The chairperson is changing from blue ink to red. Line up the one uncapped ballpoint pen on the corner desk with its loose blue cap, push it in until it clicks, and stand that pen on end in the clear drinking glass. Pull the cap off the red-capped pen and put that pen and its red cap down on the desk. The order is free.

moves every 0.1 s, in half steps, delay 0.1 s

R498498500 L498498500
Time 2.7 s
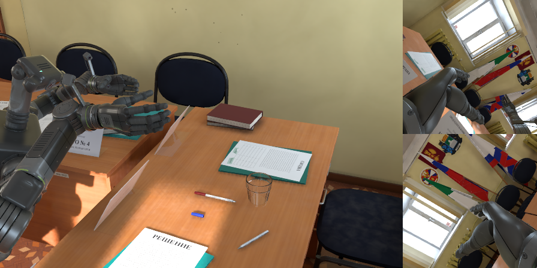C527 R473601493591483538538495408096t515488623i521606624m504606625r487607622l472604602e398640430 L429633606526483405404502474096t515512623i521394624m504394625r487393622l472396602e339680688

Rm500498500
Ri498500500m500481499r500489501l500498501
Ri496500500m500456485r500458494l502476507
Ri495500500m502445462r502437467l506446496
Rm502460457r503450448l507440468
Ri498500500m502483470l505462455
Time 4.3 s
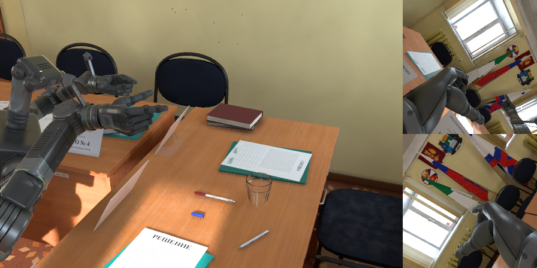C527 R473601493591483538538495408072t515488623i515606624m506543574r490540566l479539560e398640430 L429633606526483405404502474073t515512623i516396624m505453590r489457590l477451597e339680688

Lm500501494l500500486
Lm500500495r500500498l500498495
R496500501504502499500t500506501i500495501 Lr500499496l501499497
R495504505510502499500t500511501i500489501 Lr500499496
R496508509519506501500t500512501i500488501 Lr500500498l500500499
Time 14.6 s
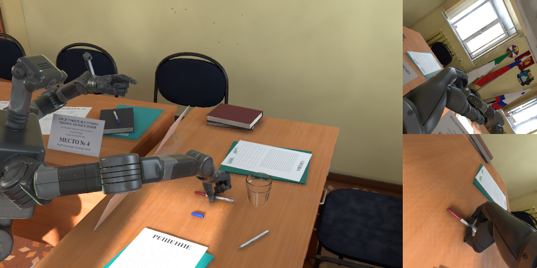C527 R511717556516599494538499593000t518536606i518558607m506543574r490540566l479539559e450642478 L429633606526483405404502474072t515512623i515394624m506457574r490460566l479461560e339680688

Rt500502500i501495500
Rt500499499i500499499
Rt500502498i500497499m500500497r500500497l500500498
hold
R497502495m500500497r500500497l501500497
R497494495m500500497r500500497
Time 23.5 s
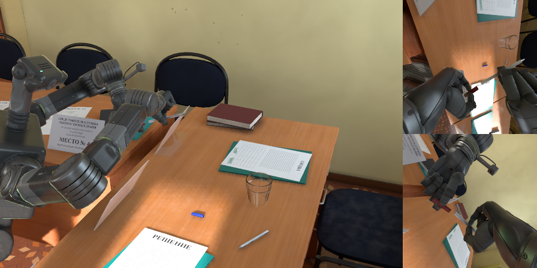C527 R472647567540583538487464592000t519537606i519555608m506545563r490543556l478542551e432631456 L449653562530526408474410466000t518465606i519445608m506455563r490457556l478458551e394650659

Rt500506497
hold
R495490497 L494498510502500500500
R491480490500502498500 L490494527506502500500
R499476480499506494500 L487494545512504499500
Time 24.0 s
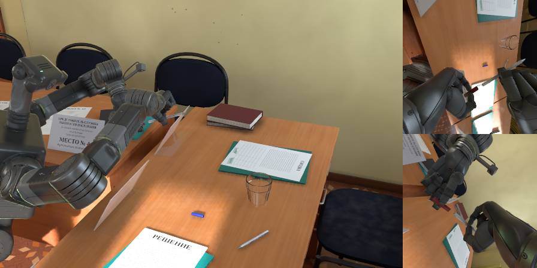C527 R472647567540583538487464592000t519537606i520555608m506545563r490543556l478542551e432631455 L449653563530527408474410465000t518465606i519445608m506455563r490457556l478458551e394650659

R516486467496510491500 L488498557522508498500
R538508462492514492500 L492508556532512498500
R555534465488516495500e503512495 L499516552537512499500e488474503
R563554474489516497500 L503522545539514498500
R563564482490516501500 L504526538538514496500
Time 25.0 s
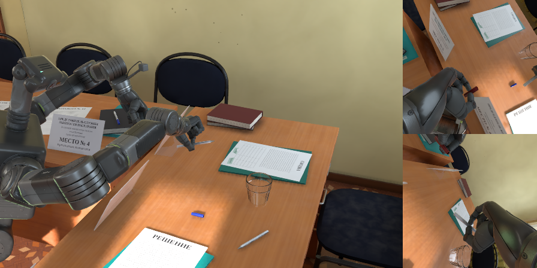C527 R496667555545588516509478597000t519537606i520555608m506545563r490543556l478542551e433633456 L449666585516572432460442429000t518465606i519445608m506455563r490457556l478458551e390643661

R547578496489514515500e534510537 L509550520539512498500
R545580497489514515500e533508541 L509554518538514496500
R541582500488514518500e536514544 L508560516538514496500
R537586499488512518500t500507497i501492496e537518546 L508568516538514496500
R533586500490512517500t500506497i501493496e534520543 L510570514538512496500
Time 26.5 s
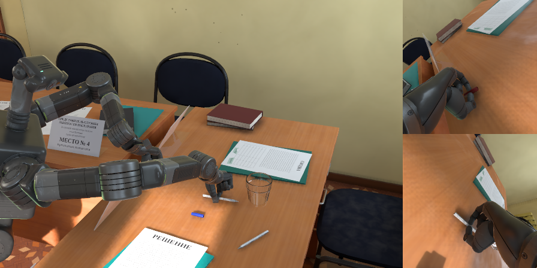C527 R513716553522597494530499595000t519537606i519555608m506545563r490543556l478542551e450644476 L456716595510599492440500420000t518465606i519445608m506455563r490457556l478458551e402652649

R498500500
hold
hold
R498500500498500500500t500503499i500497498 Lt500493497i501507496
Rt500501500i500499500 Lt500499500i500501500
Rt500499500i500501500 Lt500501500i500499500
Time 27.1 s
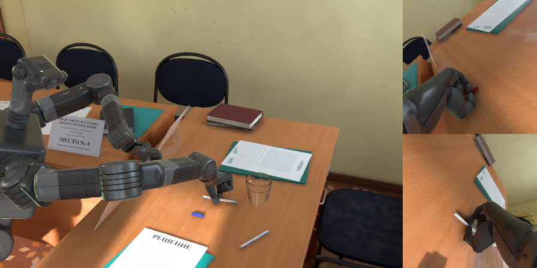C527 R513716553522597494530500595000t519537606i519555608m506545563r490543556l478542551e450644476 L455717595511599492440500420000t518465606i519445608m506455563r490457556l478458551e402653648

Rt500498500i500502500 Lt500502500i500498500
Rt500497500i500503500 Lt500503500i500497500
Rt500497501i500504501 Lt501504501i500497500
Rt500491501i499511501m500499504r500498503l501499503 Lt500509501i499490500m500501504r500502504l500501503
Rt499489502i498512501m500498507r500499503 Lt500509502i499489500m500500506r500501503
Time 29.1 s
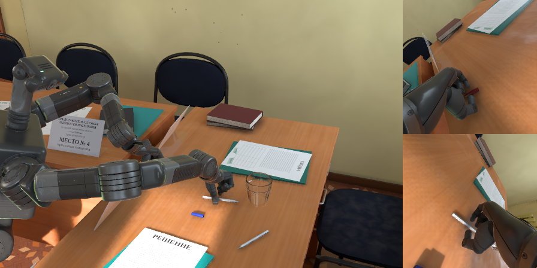C527 R513714552522597493528500596012t517528606i517566608m506543574r490540566l479539560e450643475 L455715595510599492440500420011t517471606i517434608m506457573r490460565l479461559e402652649

R493472489495462489500 L492442502500500494500e489468505
R493476487495462489500 L492434502500500492500e485466508
R490478486495462489500 L488432503498500492500e482462509
R490478486493460489500 L486432502498500490500
R492482484491460490500 L486430502499502490500
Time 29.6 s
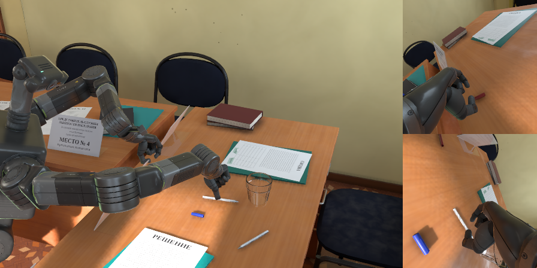C527 R512707550532595499496502600011t517528607i517566608m506543574r490540566l479539560e448647470 L454701595516598492440503420011t517472606i517434608m506457574r490460566l479461559e399644650

R494484485491460490500e504518499 L484432502499500490500
R494486485491460490500 L484430504499500488500
R494488485491462490500 L482434503498500486500
R494484485491462490500 L482436503498500486500
R494486483489462490500 L482442503499500488500
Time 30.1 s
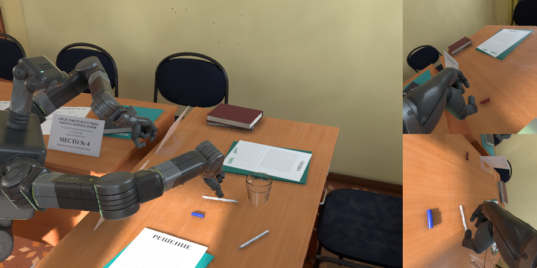C527 R511704546540591505463511592011t517528607i517566608m506543574r490540566l479539560e449650469 L451684595526596491440508420011t517472606i517434608m506457574r490460566l479461559e394636653

R494488483489462490500 L486452502499500490500e484476502
R496488483487462491500 L488464501498500490500e484478502
R496490483488462493500 L490474502498500492500e484476500
R496490483488462493500 L492484502e490486501
R497490482487462491500 L496490501e495490497
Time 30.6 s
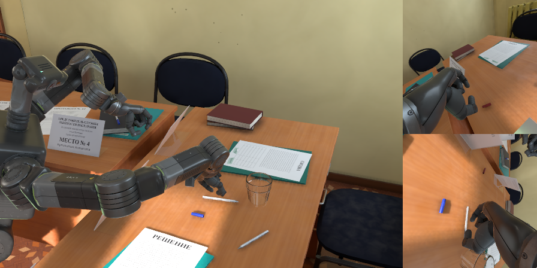C527 R511701542545589510439522576011t517528607i517566608m506543574r490540566l479539560e449649470 L449674595534594490441512420011t517472606i517434608m506457574r490460566l479461559e389630654

R497490482485462491500
R497490482485462491500
R497490482486462493500
R499492482486462493500
R499492482483462492500e507498519
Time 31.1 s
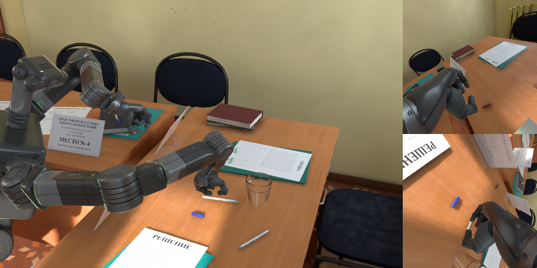C527 R511699537546587517419534547011t517528607i517566608m506543574r490540566l479539560e450648473 L449672596534593489441513420011t517472606i517434608m506457574r490460566l479461559e388629654

R499492482483462492500e507498519
R499492482484462494500e507500519
R499490482484464494500
R499494482484464494500
R501494481482462494500
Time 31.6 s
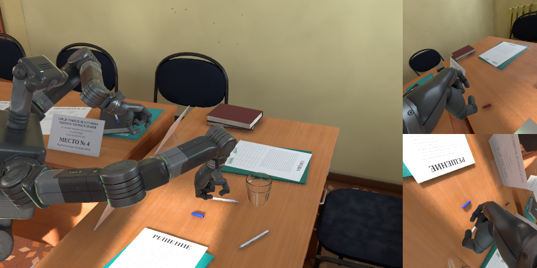C527 R511698533545587520411543513011t517528607i517566608m506543574r490540566l479539560e451647477 L449672596534593489441513420011t517472606i517434608m506457574r490460566l479461559e388629654

R501494481482462494500
R502494483483462496500
R501494481484464496500
R501494481484464496500
R503494481483464496500
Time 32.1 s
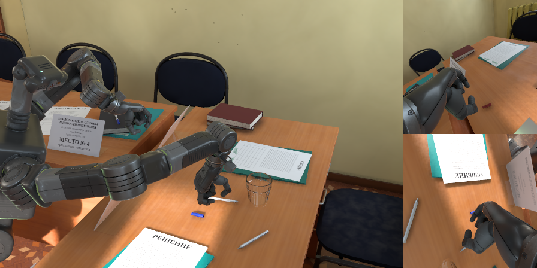C527 R512697528542588523414547478011t517528607i517566608m506543574r490540566l479539560e452644480 L449672596534593489441513420011t517472606i517434608m506457574r490460566l479461559e388629654

R504494483483462496500
R504494483483462496500
R504496483483462496500e500498508
R504494483483464496500e501502506
R504496483483464498500
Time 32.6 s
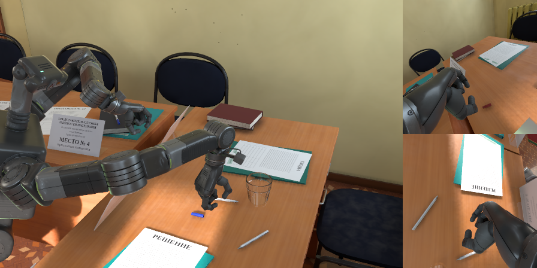C527 R513697523538590523426544449011t517528607i517566608m506543574r490540566l479539560e452642482 L449672596534593489441513420011t517472606i517434608m506457574r490460566l479461559e388629654

R506496482483462498500
R506496482483462498500
R506496482484462500500
R506498482484462500500
R508498482484462500500
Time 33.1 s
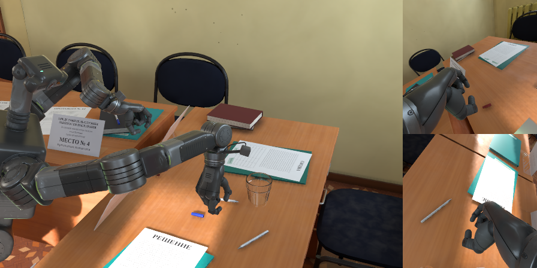C527 R515696519532592522448536423011t517528607i517566608m506543574r490540566l479539560e451641481 L449672596534593489441513420011t517472606i517434608m506457574r490460566l479461559e388629654

R508498482484464500500
R508498482484464502500e499504494
R508498482484462502500
R508498482484462502500
R508500483486462502500
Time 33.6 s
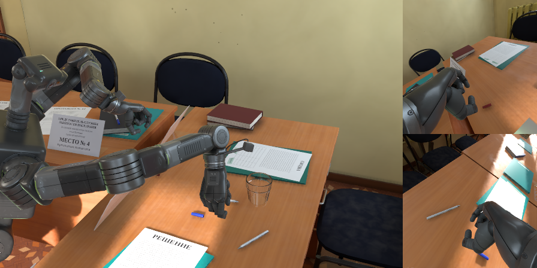C527 R517697513523596518479523405011t517528607i517566608m506543574r490540566l479539560e451641480 L449672596534593489441513420011t517472606i517434608m506457574r490460566l479461559e388629654

R510500483486462503500
R510502483486462503500
R510502483486462503500
R508502483486462503500
R508502483487462505500e496508484
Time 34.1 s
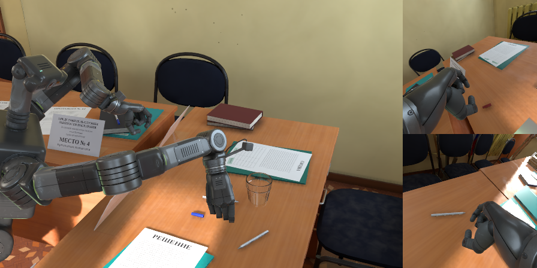C527 R520698509515598512511511401011t517528607i517566608m506543574r490540566l479539560e449640477 L449672596534593489441513420011t517472606i517434608m506457574r490460566l479461559e388629654

R511504485487460505500
R513508484487460505500
R513508484489462507500
R509510485489464507500
R509514487491464506500
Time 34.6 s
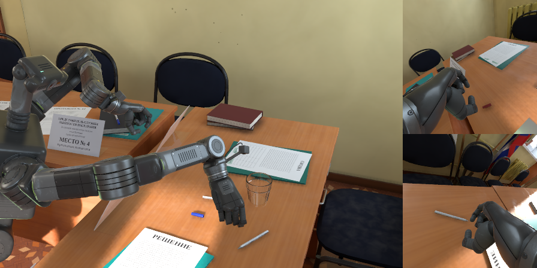C527 R523700504507600506543502410011t517528607i517566608m506543574r490540566l479539560e448641473 L449672596534593489441513420011t517472606i517434608m506457574r490460566l479461559e388629654

R510520489493470506500
R508528490495480503500
R504526493
R500514498500498500500
hold
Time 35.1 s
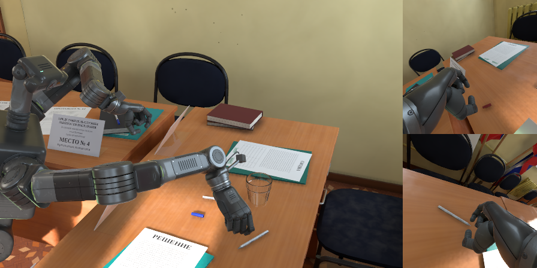C527 R525706501502600501561500421011t517528607i517566608m506543574r490540566l479539560e448643471 L449672596534593489441513420011t517472606i517434608m506457574r490460566l479461559e388629654

hold
hold
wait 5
R507506494
R518516489500498500500
R525526485e511522512
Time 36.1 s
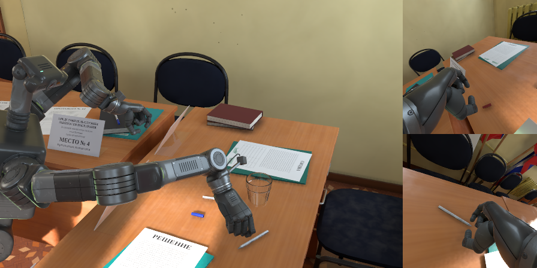C527 R526708501502600502561500421011t517528607i517566608m506543574r490540566l479539560e448643471 L449672596534593489441513420011t517472606i517434608m506457574r490460566l479461559e388629654

R524532488e513528511
R516532492
R507528496
R500522500
R498520500
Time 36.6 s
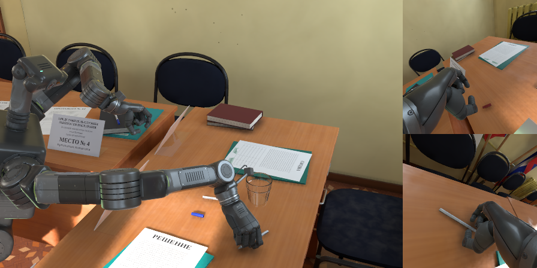C527 R531715498501600502562500421011t517528607i517566608m506543574r490540566l479539560e450648473 L449672595534593489441513420011t517472606i517434608m506457574r490460566l479461559e388629654

hold
hold
hold
Rt500502500i500498501
Rt500504500i500496501
hold
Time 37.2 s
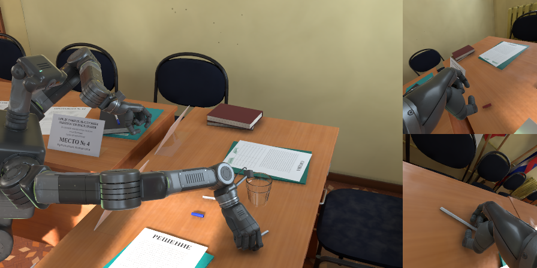C527 R531717498502600502562500421011t517528606i518565607m506543574r490540566l479539560e450649473 L448672596534593489441513420011t517472606i517434608m506457574r490460566l479461559e388629654

Rt500503501i500496501
Ri500496501
Rt500502500i500496500
Rt500502500i500495500
Rt500503500
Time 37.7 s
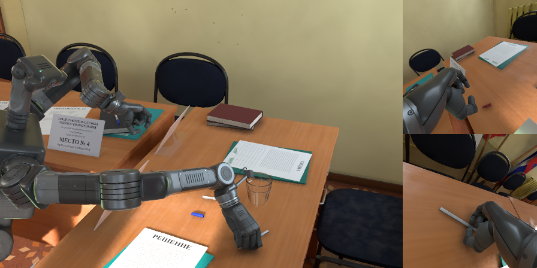C527 R531717498502600502561500421004t517533606i518560607m507543574r490540566l479539560e450649473 L448672596534593489441513420011t517472606i517434608m506457574r490460566l479461559e388629654

Rt500503500i500496501
Ri500496501
Rt500503500i500496501
Rt500499500i500500501
R495506503t501501499i501499499m500500499r500500498l500500499
Rt501502498i501498498m500500497r500500497l501500497
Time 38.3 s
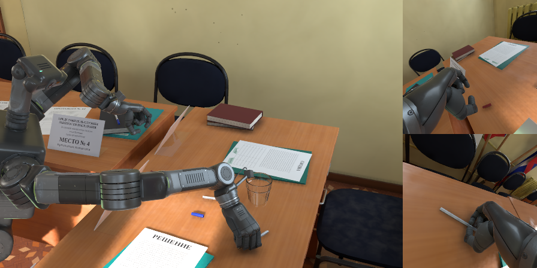C527 R531717498502600502561500421000t517536606i519555607m507543574r490540566l479539560e450649473 L449672596534593489441513420011t517472606i517434608m506457574r490460566l479461559e388629654

R497504503t500503499i500497499r500500497
R497496503m500500497r500500497l501500497
R497488503m500500497r500500497
R496482501t501502499m500500497r500500497l500500498
R496476501
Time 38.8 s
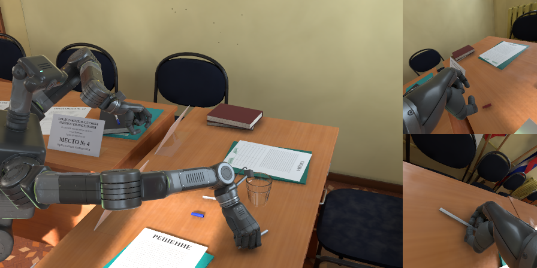C527 R531717498502600502562500421000t517537606i519555607m507543570r490540562l479539556e450649473 L449673596534593489441513420011t517472606i517434608m506457574r490460566l479461559e388629654

R496476501t501503499i501497499m500500497r500501497l500501498
R496480501
R498486500
Ri500496499m500501498r499501499l500501499
hold
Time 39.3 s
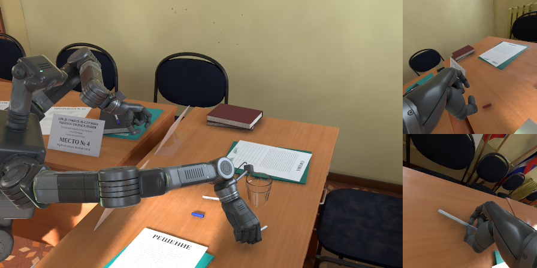C527 R531713498502600502562500421000t518537606i519555608m507543566r491541558l479540553e450647473 L449672596534593489441513420011t517472606i517434608m506457574r490460566l479461559e388629654

hold
hold
R497482503t500506497i501495496r500501499 L502494500496498499500
R495464503500498500500t500507497i501494496m500500499l500501499 L508490498489494499500
R488442509502498500500t501508496i502493496r500501498 L515484494480488501500
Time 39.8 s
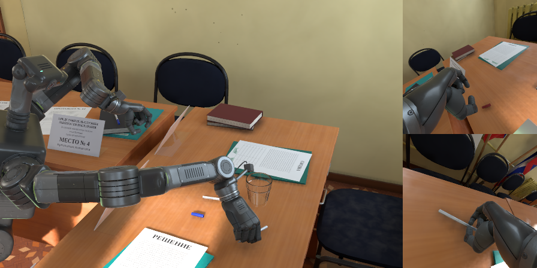C527 R531711498502600502562500421000t517536606i519554608m507544564r490542557l478541552e450646473 L449672595535593488442511420011t517472606i517434608m506457574r490460566l479461559e388629654

R479428516506496499500m500501499e485482483 L522480490473486501500
R468420529511496495500i501493496l500500499 L531474486467482500500
R460420537513496495500 L535472485465482501500
R452424547516494496500 L537468482465482501500
R445430553516492496500 L539470482467482500500
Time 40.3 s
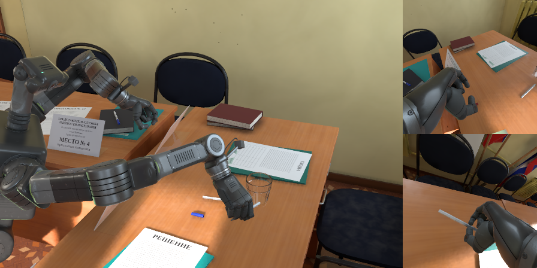C527 R525693505505599509564504423000t517537606i519554608m507545563r490543556l478542551e445640468 L457666591536588470453490412011t517472606i517434608m506457574r490460566l479461559e391632653

R444438556517492496500 L540470479467482500500
R445442559517492496500 L542472479467482500500e518508481
R444444562519492495500 L544470477465482499500e517502477
R444446564521492495500e489492488 L544472477465480499500e519504479
R444448566523492494500e492492492 L543472475467480498500e522510474
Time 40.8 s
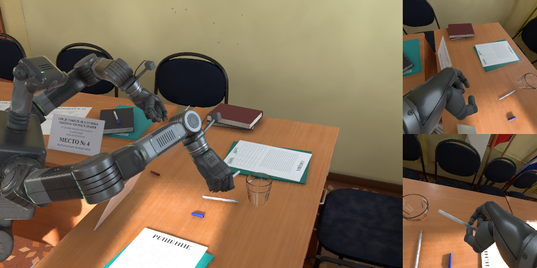C527 R512679520508597525570512429000t517537606i519554608m507545563r490543556l478542551e440635464 L468659585542577452467464413011t517472606i517434608m506457574r490460566l479461559e395633648

R445452570523492494500e493490498 L545474472467482500500
R448454573523490494500e494488501 L548476471465482501500
R451454574525488492500e497490505 L550478469465482501500
R456454577527488491500e499492504 L551480466465482499500
R462458576527488493500e502494508 L552482462467482498500
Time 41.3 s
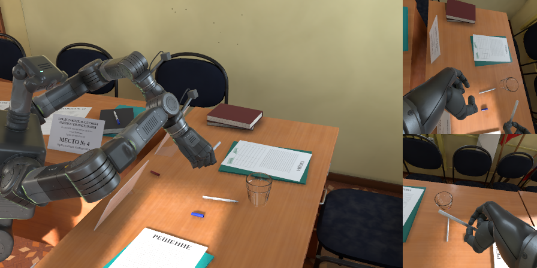C527 R499668538511589544576521439000t517537606i519554608m507545563r490543556l478542551e438632463 L480653577550562440481440423011t517472606i517434608m506457574r490460566l479461559e401635641

R471466571527490493500e505496511 L554490460469482500500
R481478565523490494500e507502511 L551498456473484501500e519508446
R492494550516494496500 L542504461481490499500e513496455
R498504533510496498500 L530506472e506488466
R499504519 L513504486
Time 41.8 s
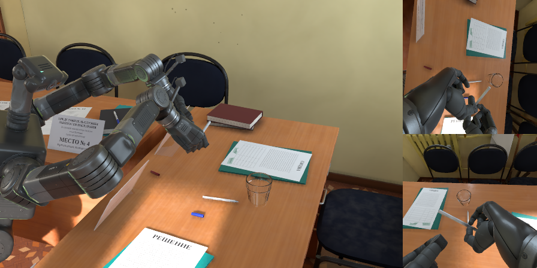C527 R495662554511579560581528449000t517537606i519554608m507545563r490543556l478542551e439631465 L493652567558548434490424436011t517472606i517434608m506457574r490460566l479461559e406637629

Rt501507497
L498496500
hold
hold
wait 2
L503506495496496501500
